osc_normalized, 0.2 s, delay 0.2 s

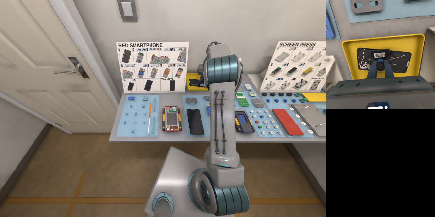R 663 194 25, 0 0 -100, -44 90 0, 19. Base. Head 26 55. Camera -12 182 553, 52 25 -82, 44 -90 0

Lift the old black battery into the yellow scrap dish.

[-0.005, 0.011, -0.001, -0.115, -0.047, 0.000, 0.99, 0.000, 0.000, 0.000, 0.000, 0.000]
